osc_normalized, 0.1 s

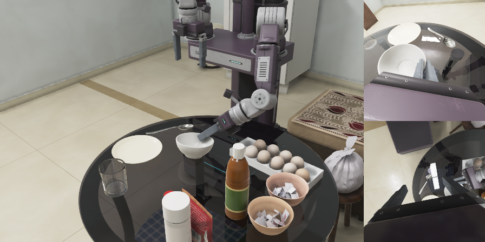R 403 58 787, 0 0 -100, 0 100 0, 110. L 517 210 568, 34 -69 -63, -93 -16 -32, 9. Camera 1323 901 1239, -62 -61 -49, -68 73 -5

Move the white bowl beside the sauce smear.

[0.000, 0.000, 0.000, 0.000, 0.000, 0.000, -1.00, -0.003, 0.000, -0.002, -0.014, 0.069, 0.000, 1.00]
